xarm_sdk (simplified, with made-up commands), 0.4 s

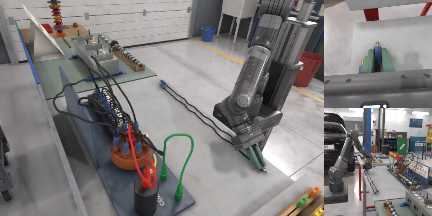R 425 341 16, 0 77 -64, 100 0 0, 15. Base. Camera 1021 575 590, -47 -68 -57, -84 53 6
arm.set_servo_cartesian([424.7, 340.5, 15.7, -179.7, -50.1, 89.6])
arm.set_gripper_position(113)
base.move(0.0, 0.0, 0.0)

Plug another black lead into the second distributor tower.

arm.set_servo_cartesian([426.3, 338.2, 29.2, -180.3, -47.8, 92.3])
arm.set_gripper_position(3)
base.move(0.1, -0.1, 0.0)
